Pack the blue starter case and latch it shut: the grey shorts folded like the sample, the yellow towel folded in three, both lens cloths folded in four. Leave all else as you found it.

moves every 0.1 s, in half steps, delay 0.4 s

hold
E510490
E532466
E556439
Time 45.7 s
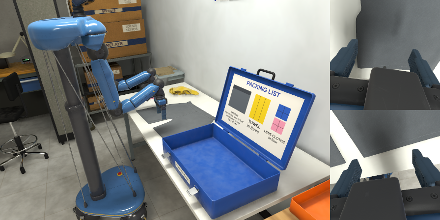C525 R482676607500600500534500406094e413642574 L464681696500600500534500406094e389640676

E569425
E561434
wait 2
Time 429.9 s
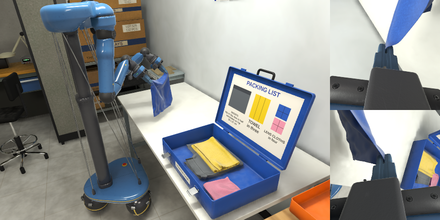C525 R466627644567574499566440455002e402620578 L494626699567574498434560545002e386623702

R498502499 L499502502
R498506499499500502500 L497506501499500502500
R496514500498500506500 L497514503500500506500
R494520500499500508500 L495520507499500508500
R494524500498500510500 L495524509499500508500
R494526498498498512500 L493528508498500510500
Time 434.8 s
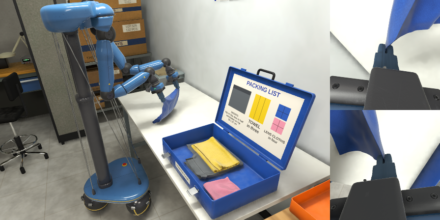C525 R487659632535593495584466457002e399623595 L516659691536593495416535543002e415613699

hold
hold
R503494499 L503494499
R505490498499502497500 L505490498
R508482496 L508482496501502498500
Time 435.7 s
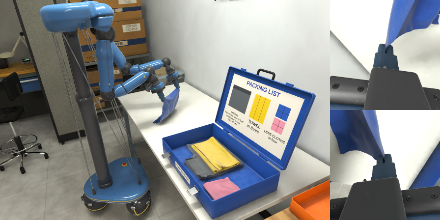C525 R487658631536593495583465457002e400623595 L517658691536593495417535543002e416612699

R513470494500500496500 L512470496500500496500
R510478495 L510480497
R505486498499500497500 L505486498499500497500
L503494499
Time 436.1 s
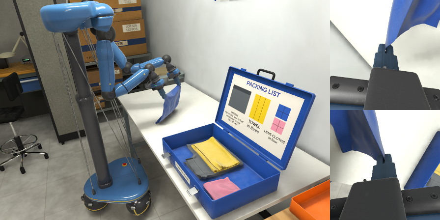C525 R490650630540591494582461457002e401623596 L520650689539592495418537543002e419611699

L500498500
hold
hold
hold
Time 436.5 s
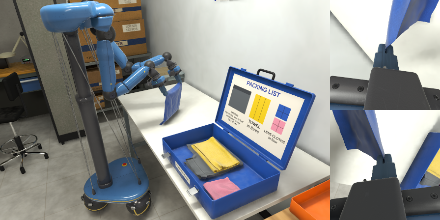C525 R492646629542591494581460457002e402623597 L521646689541591494419539543002e419610698

hold
hold
hold
hold
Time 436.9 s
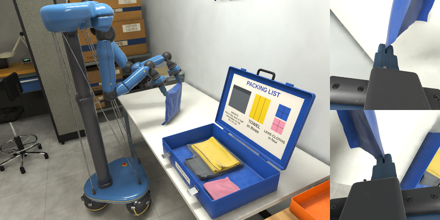C525 R492646629542590494581459457002e402623597 L521646689541591494419540543002e419610698

hold
R501502496 L503504499
R507508494501500503500 L506510496
R512516492 L512516492
R517524489 L517522489501500503500
R520530486501500503500 L520530486
R523534485 L523534485
R525534486501500503500 L525534486499500502500
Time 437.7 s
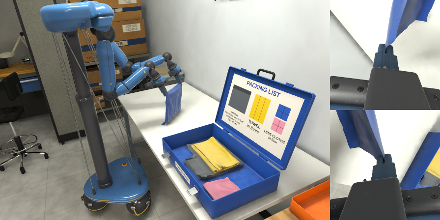C525 R493647628541591494581460457002e403623598 L522647688541591494419540543002e420610698

R526534486 L525532486
R524530488499500502500 L524528488502500501500
R521524491 L521526491502500501500
R515516493 L515516493
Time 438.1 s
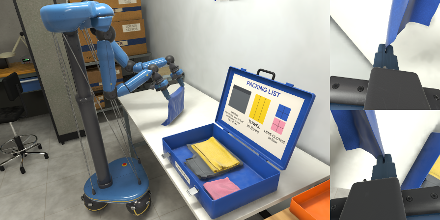C525 R497653625540592494582462457002e404623598 L526654686540591494418538543002e424608697

R508510495 L508508495
R503504499 L503504499
hold
hold
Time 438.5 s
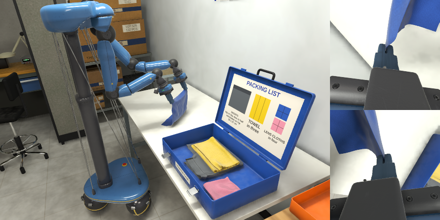C525 R502660623539592494582463457002e406624600 L532660683539592495418537543002e430603695

hold
hold
hold
hold
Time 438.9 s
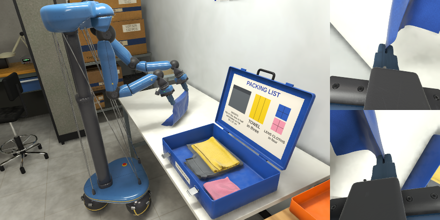C525 R504662622539592494582463457002e407624600 L533662682539592495418537543002e431602695

R498498499 L500498500
Re504514501 Le502512501
R500498500e508524503 Le500524500
Re509530503 L500498500e500530500
Re511532504 Le502530501
Re511536504 Le502534501
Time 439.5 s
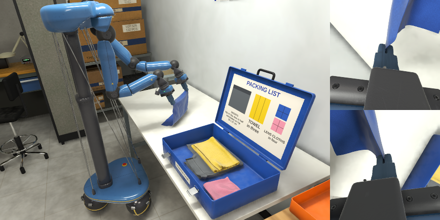C525 R504661622539592494582463457002e407624600 L533662682539592495418537543002e431602695

Re513538505 Le503536499
Re515540506 Le504536500
Re517540506 Le504536500
Re517538506 Le506534500
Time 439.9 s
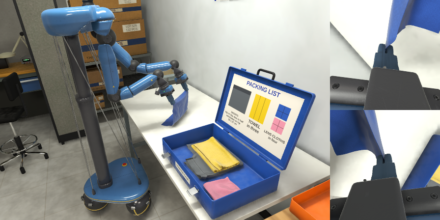C525 R504661622539592494582463457002e409632601 L533662682539592495418537543002e431610695

Re517534506 Le506528500
R500500500e515528506 Le506524500
Re511522504 Le504520500
Re508516503 L498502499e504514500
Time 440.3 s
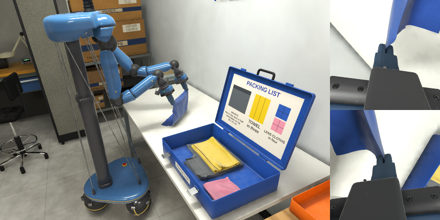C525 R504661622539592494582463457002e412641602 L533662682539592495418537543002e432618695

R498502499 L498502499e503508499
hold
hold
hold
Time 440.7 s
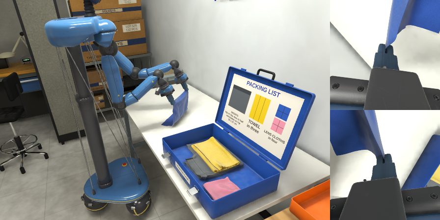C525 R504661622539592494582463457002e415646603 L533661682539592495418537543002e432623695

hold
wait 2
R503502499 L503502499
R505506498501500503500 L506508496499500502500
R513514494 L513514494
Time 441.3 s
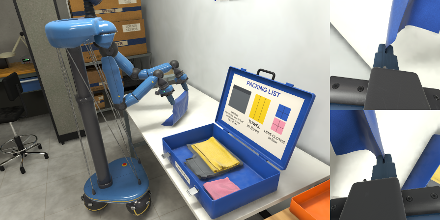C525 R504662622539592494582463457002e415646603 L533662682539592495418537543002e432623695

R521520491 L519520490501500503500
R523526489499500502500 L524524488501500503500
R524528488501500503500 L524528488
R521528489501500503500 L522526487499500502500
R521522491 L519522490
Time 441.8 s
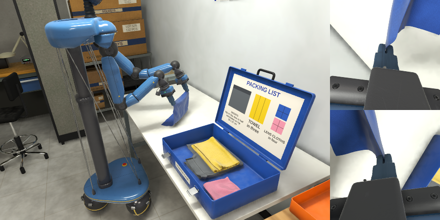C525 R506664621538593495582464456002e416646603 L535664681538592495417536543002e435620694

R514514492499500502500 L513514494499500502500
R508508496 L508508496
R503504499
hold
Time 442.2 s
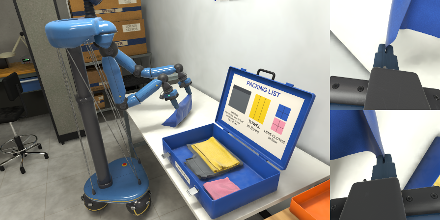C525 R510669619536593495583466456002e418646603 L540670679536593495417535543002e439616693

L498500499
hold
hold
hold
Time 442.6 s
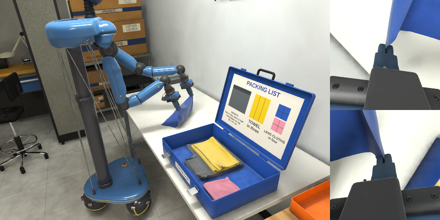C525 R513672618535593495583466456002e419646604 L542672678535593494417534543002e442612692

R497504501501498503500 L499504502501500503500
R495510502 L497510503
R492516505500500504500 L492516505500500504500
R486524508502500507500 L486522508502500507500
R481528510502500507500 L481526510502500507500
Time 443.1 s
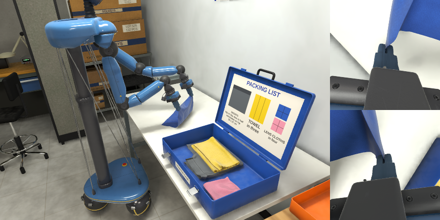C525 R513672618535593495583466456002e419646604 L542672678535593494417534543002e442613692

R477530511502500507500 L479530511502500507500
R474528512502500507500 L474530514502500507500
R472526513501500509500 L471526515502500507500
R469526514501500509500 L469526514502500507500
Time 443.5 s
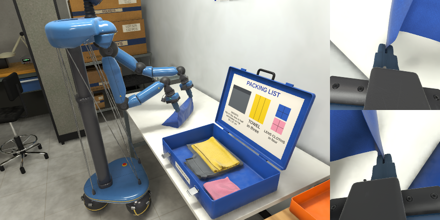C525 R511676619532595496585469457002e419646604 L540676679532595495415530544002e443612692

R469526514502500507500 L469526514502500507500
R471526515502500507500 L471528515502500507500
R471526515502498507500 L471526515501500509500
R471528515502500507500 L471526515502500507500
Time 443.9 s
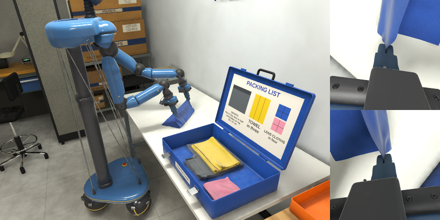C525 R504683622526597496587475456002e414646603 L534683682526596496414525544002e440616694

R472528513502500507500 L474528514502500507500
R472528513502500507500 L474530514502500507500
R474528514502500507500 L474526514500500506500
R476524512502500507500 L474524512500500506500
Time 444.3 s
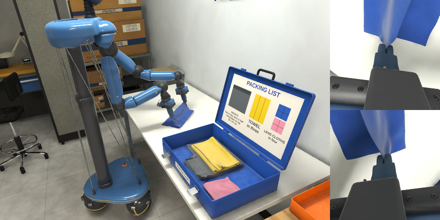C525 R499688625521598497588480457002e412646602 L528688685521598497413520544002e437618695

R479520509 L479522509500500504500
R485516507501500503500 L485516507501500503500
R492510505 L490508505501500503500
hold
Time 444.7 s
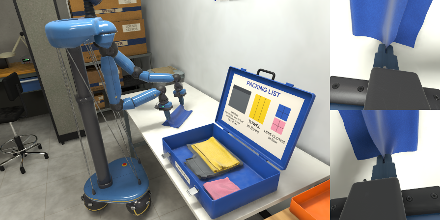C525 R493695628516599498589484456002e409646601 L522694688516599498412516544002e435621696

R498500499499500502500 L500502500
hold
hold
L500498500
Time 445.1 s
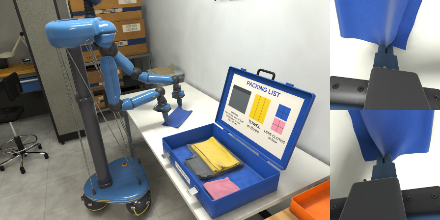C525 R489698630514599499589487456002e407646600 L519698689514599498411513544002e433623697

hold
R497502501 L497500501
R497504503 L495504502499500502500
R492508504500500504500 L490510503500498504500
R489514502 L488514504500498504500
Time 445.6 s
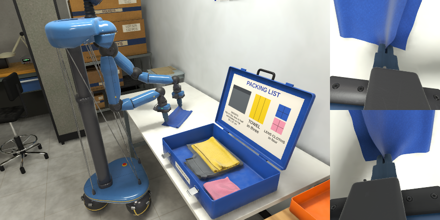C525 R489698629513599498589487456002e407646600 L519698689513599498411513544002e433623697

R486518503502500507500 L486518503502500505500
R485522507502500507500 L483522505502500507500
R487520506502500507500 L485520505500500506500
R490518505 L487516506500500506500
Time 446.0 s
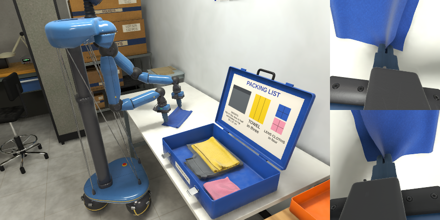C525 R488700630512599498589489456002e407646600 L517700690512599498411511544002e433623697

R492514504500500504500 L492512505
R494508504 L494508504501500503500
R496506500
hold
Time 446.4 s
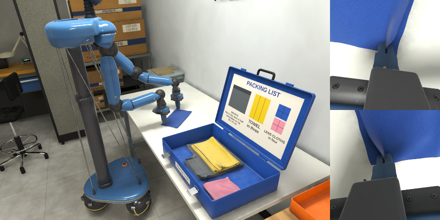C525 R485704631507600499589493456002e407646600 L514704691507600499410507544002e434622697

R498504499
hold
hold
R498506499499500504510 L496510500499500502510
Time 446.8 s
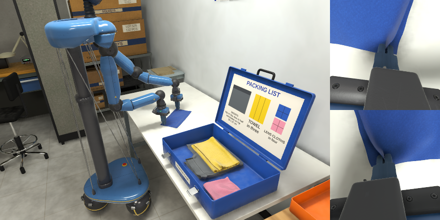C525 R484705632506600499590494456002e407646600 L513705692506600499410505544002e435621698

R496508500499500504522 L496512500499502502522
R493506502 L493510502
R493502502499500502531 L492506504501500503531
R493496502 L495496502
R495486502 L496484500
R495476502 L493476502
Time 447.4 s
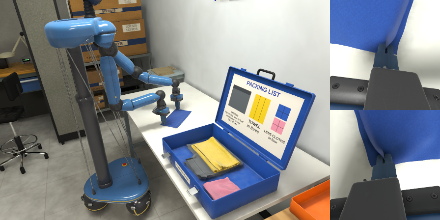C525 R484706632505600499590495456002e408646600 L513705692506600499411506544002e435621698

R495468502 L495468502
R497458501501500498500 L497458501499500497500
R497448501 L497450501500500496500
R497444501500500496500 L497446501
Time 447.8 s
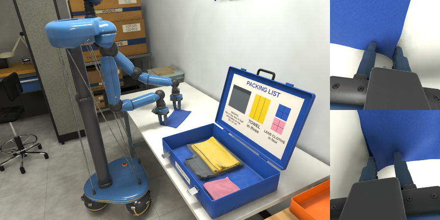C525 R483704632504600499590495456033e407646600 L512704692505600499410504544033e432624698

R500446500 L498446499499500497500
R501460498 L500458500499500497500
R501474498 L500474500
R500486500 L500488500
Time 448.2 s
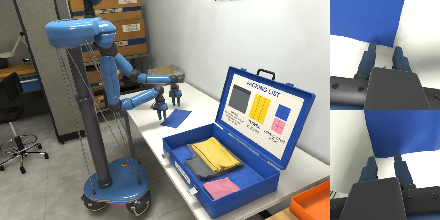C525 R482694633506600499590494456033e406646599 L511694693507600499411507544033e427627698

hold
hold
hold
R503500503498496499500 L493500502500496500500
